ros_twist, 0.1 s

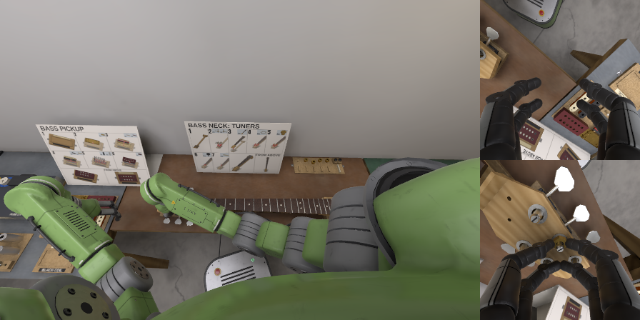R 405 188 63, 16 13 -98, -61 79 0, 14, tips 18 -14 146, 18 15 146, -18 6 143, -18 -6 143. L 385 411 134, 0 0 -100, -39 92 0, 55, tips 19 36 147, 18 -36 147, -18 -36 147, -18 35 147. Base. Head -16 57. Camera 99 -18 786, 52 -15 -84, -28 -96 0

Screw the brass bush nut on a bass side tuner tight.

right_twist: {linear: {x: 0.007, y: -0.031, z: -0.009}, angular: {x: -0.04, y: -0.07, z: -2.10}}
right_gripper: {position: 0.000}
right_thumb: {thumb_x: 0.000, thumb_y: 0.000, thumb_z: 0.000}
right_index: {index_x: 0.000, index_y: 0.000, index_z: 0.000}
right_middle: {middle_x: 0.000, middle_y: 0.000, middle_z: 0.000}
right_ring: {ring_x: 0.000, ring_y: 0.000, ring_z: 0.000}
left_twist: {linear: {x: 0.000, y: 0.000, z: 0.000}, angular: {x: 0.00, y: 0.00, z: 0.00}}
left_gripper: {position: 0.055}
left_thumb: {thumb_x: 0.000, thumb_y: 0.000, thumb_z: 0.000}
left_index: {index_x: 0.000, index_y: 0.000, index_z: 0.000}
left_middle: {middle_x: 0.000, middle_y: 0.000, middle_z: 0.000}
left_ring: {ring_x: 0.000, ring_y: 0.000, ring_z: 0.000}
cmd_vel: {linear: {x: 0.000, y: 0.000}, angular: {z: 0.00}}
head: {pan: 0.00, tilt: 0.00}
